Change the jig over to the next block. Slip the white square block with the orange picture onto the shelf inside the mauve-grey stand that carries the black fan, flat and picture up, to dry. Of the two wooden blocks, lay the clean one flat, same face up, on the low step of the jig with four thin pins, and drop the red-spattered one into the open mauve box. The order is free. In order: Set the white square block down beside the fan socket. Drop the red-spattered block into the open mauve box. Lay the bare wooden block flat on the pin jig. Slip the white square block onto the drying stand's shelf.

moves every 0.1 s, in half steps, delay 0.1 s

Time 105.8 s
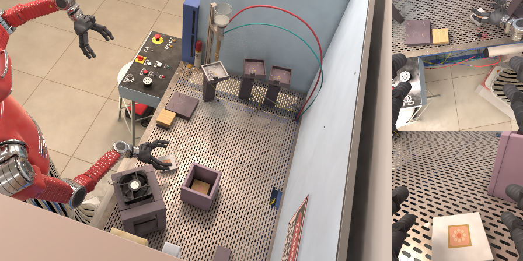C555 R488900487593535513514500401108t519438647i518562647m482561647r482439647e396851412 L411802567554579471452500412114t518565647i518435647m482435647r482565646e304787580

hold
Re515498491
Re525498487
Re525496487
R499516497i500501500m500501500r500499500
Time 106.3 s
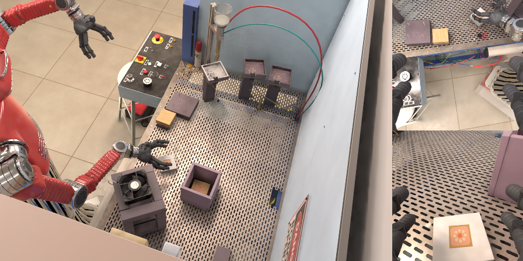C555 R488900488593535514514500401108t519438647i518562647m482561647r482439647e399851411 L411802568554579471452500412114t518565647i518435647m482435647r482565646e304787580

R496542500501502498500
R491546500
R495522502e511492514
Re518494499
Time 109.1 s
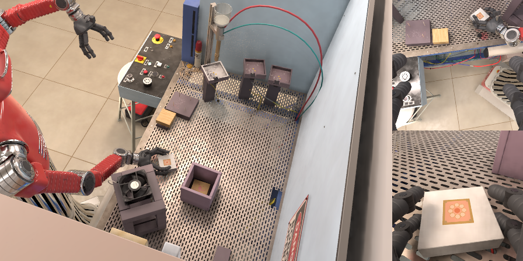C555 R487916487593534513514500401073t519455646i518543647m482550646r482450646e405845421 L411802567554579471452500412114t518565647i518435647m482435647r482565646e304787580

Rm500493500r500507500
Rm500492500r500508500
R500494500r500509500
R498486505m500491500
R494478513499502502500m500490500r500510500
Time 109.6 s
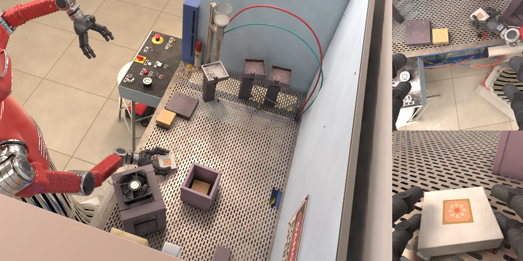C555 R487915488593534513514500401075t519454646i518545646m482549647r482451647e405845420 L411802567554579471452500412114t518565647i518435647m482435647r482565646e304787580

R496466529499502508500r500511500
R498456545497500516500m500489500e505496502
R501446557497498521500r500512499e516490509
R501442564498496525500m500488500r500513499e520484520
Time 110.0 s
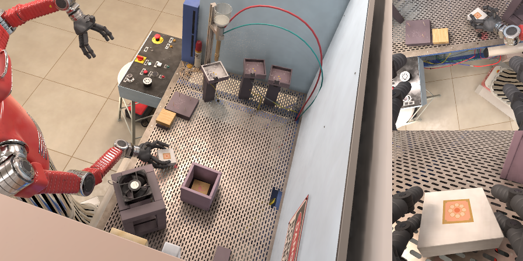C555 R486909495590542512513500401075t519454646i518545646m482549647r482451647e405845421 L411802568554579471452500412114t518565647i518435647m482435647r482565646e304787580

R499450558497496521500m500487500e519478526
R499462543497498516500r500514499e521478522
R500480520m500486499e514488513
R499490506m500485499r500515499e507496503
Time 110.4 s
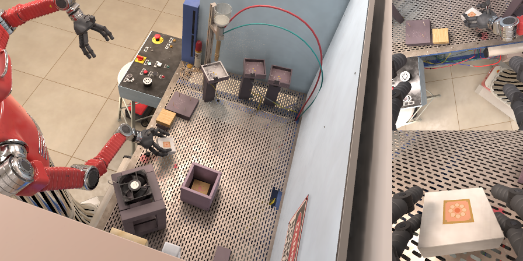C555 R486900505583554513515500401075t519454646i518545646m482549647r482451646e409841425 L411802568554579471452500412114t518565647i518435647m482435647r482565646e304787580

R498496499
Rm500484499
Rr500516499
Rm500483499r500517499
hold
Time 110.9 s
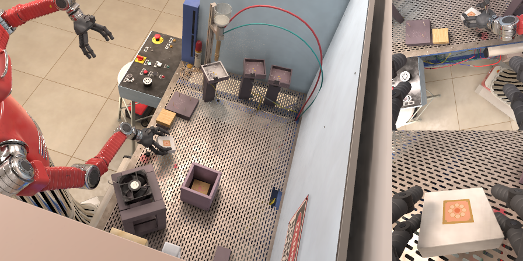C555 R486900506583554513515500401075t519454646i518545646m482549646r482451646e410841425 L411802568554579471452500412114t518565647i518435647m482435647r482565646e304787580

Rm500482499r500518499e514494497
Re524490495
Rm500481499r500519499e527488494
Rm500480499r500520499e526488496
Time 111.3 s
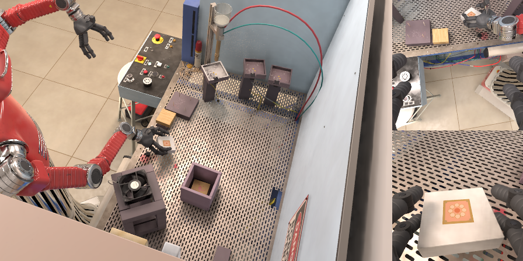C555 R486900506583554513515500401075t519454646i518545646m482549646r482451646e413839425 L411802567554579471452500412114t518565647i518435647m482435647r482565646e304787580

R499494502499500502500
R500476520497498512500m500479499r500521499
R499454541495496522500
R488442558493486525500m500478499r500522499
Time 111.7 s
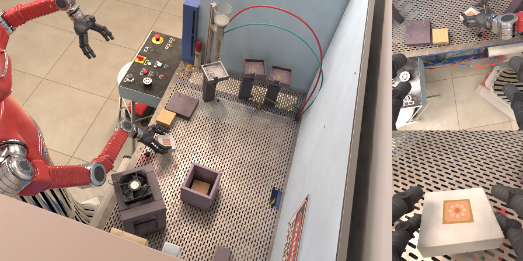C555 R486896510579560513517499401075t519454646i518545646m482548646r482451646e417836427 L411802567554579471452500412114t518565647i518435647m482435647r482565646e304787580

R472448560495478522500
R457464549498470510500m500477498r500523499e508500492
R444486532501464498500
R439504519503462488500r500524498
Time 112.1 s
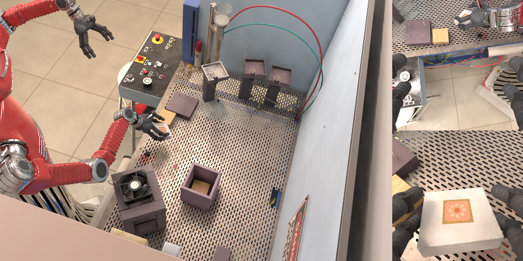C555 R478889520570567526536499407075t519454646i518545646m482548646r482451647e418836426 L411802568554579471452500412114t518565647i518435647m482435647r482565646e304787580

R439510515506464485500m500476498
R439512510509464484500r500525498
R439514510511462485500m500475498
R441514509512464488500r500526497
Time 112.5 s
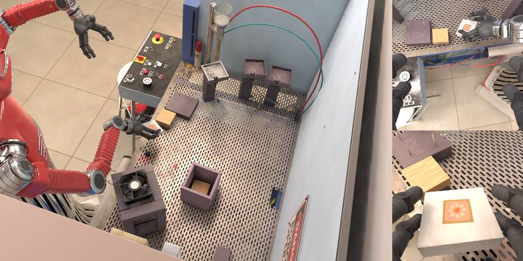C555 R465892524567557548559498420075t519454646i518545646m482548647r482452647e416842415 L411802568554579471452500412114t518565647i518435647m482435647r482565646e304787580

R441514509512464488500m500474497e501514457
R441514509514464489500r500527497
R441514511514464489500m500473497
R441514511516464489500
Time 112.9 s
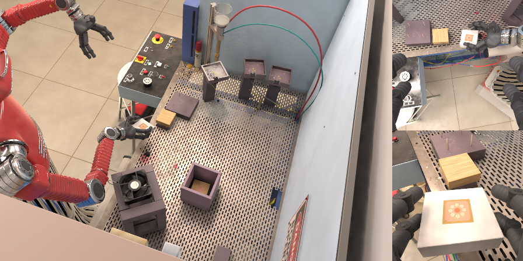C555 R454895526558548566576499435075t519454646i518545646m482548646r482452647e416844409 L411802568554579471452500412114t518565647i518435647m482435647r482565646e304787580

R441512509516462489500m500472497r500528496
R440512507517462492500
R442512503517466492500r500529496
R455510498513474495500m500471496
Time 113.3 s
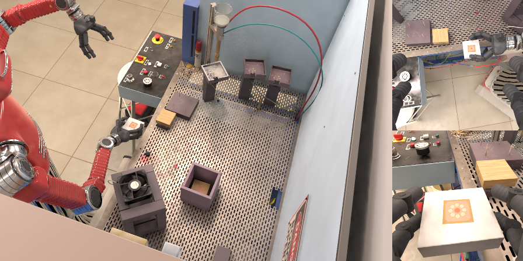C555 R441897529540536584590499457075t519454646i518545646m482548646r482452647e414847403 L411802567554579471452500412114t518565647i518435647m482435647r482565646e304787580

R470504493510484498500r500529496
R482498492507490499500m500470496r500530495
R482498492507492499500
R484498493505492498500m500469496r500531495
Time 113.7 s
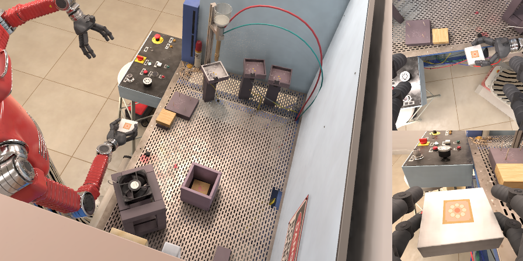C555 R435898528530529591595500468075t519454646i518545646m482548646r482452646e406851398 L411802567554579471452500412114t518565647i518435647m482435647r482565646e304787580

R480500491505492498500e474510489
R482498490506492496500m500468495
R479500482508492497500r500532495e502502481
R465498461512490497500m500467495
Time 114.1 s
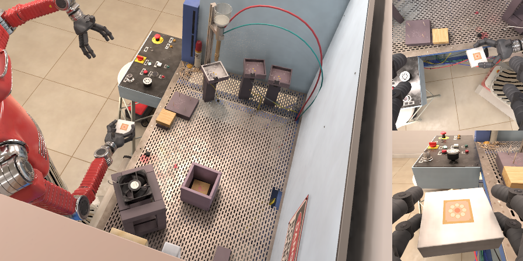C555 R431899525526525593596499474075t519454646i518545646m482548646r482452646e403852396 L411802568554579471452500412114t518565647i518435647m482435647r482565646e304787580

R450494435517488496500
R447490411519490495500r500533494
R447488402519492495500m500466495
R502496496500500500500
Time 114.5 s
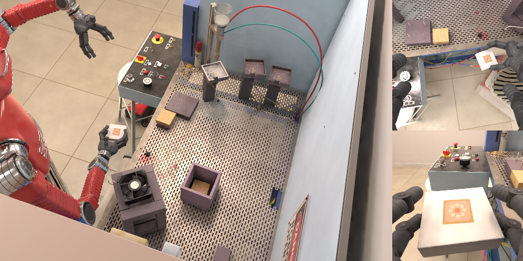C555 R424899517521518596598500479075t519454646i518545646m482548646r482452646e409850387 L411803569554579470452499412114t518565647i518435647m482435647r482565646e304787580

Rm500465494r500534494 L500494491
hold
Rm500464494
Rr500535494
R500496500500502500500
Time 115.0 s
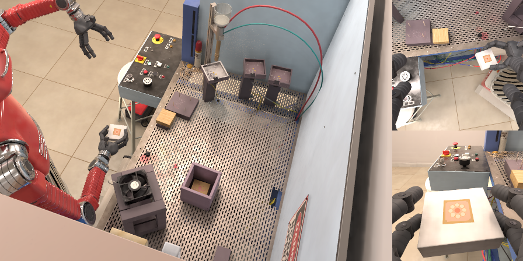C555 R424898518521517596598500479075t519454646i518545646m482548646r482452646e409850387 L411802568554579470452500412114t518565647i518435647m482435647r482565646e304787580

R507496518500506500500m500463493r500535493
R515496540497512501500r500536493
R526498551493518501500m500462493
R535508546488522503500
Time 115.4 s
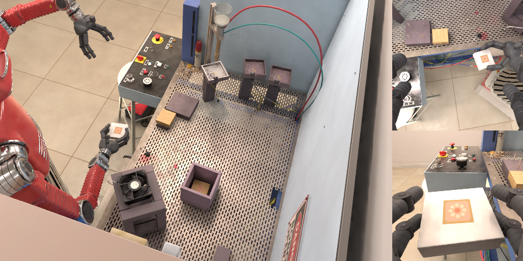C555 R426898521525517595597500475075t519454646i518545646m482548646r482452646e406852391 L411802567554579471452500412114t518565647i518435647m482435647r482565646e304787580

R538512534487522505500r500537493
R527512518489518506500m500461492
R519510511492514503500e440502543
R512506507493510501500e483498523
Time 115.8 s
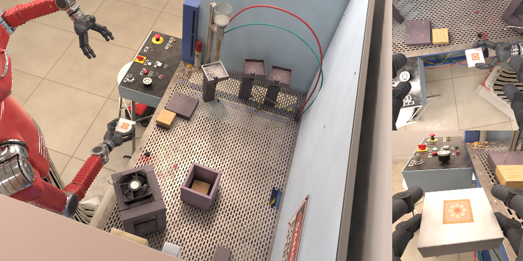C555 R433900529537526589592500462075t519454646i518545646m482548646r482452646e387855403 L411802567554579471452500412114t518565647i518435647m482435647r482565646e304787580

Rm500460492r500538492e505498509
R502500501
R500498500500500500500
hold
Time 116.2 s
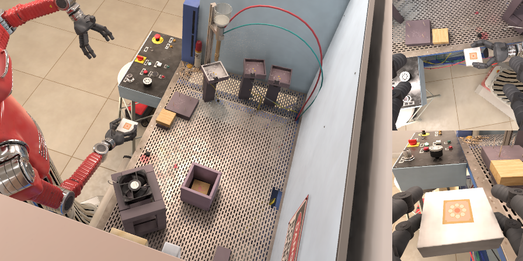C555 R435902530540529587591500458075t519454646i518545646m482548646r482452646e385854407 L411802567554579471452500412114t518565647i518435647m482435647r482565646e304787580

R498496499m500459492r500539492
hold
R484494506502492501500
R457488518507478505500
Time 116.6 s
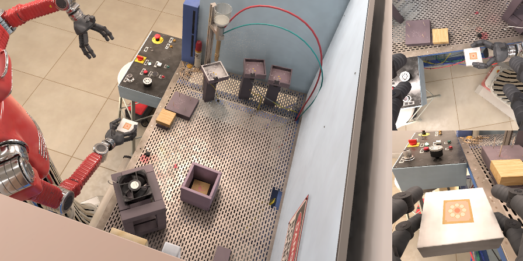C555 R435902530540529587591500458075t519454646i518545646m482548646r482452646e385854407 L411802567554579471452500412114t518565647i518435647m482435647r482565646e304787580

R442488518507468503500r500540492
R444498504504466500500
R453504477502472495500
R460504446508478492500
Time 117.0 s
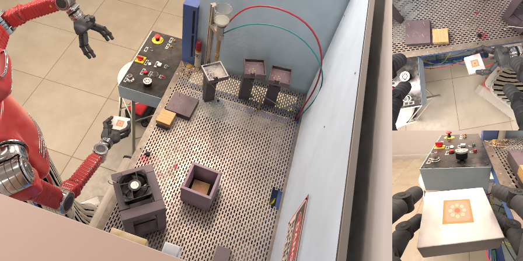C555 R425901533523526594597503476075t519454646i518545646m482548646r482452646e385855405 L411802567554579471452500412114t518565647i518435647m482435647r482565646e304787580

R473500442510486493500r500541492
R487498466
Rm500458492
hold
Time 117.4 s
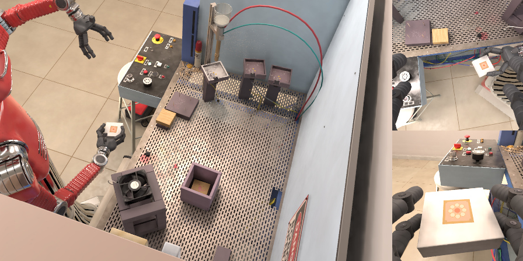C555 R418901523513521597599499487075t519454646i518545646m482548646r482452646e379856398 L411802567554579471452500412114t518565647i518435647m482435647r482565646e304787580

hold
hold
R482506470503498503500
R467514442508494508500
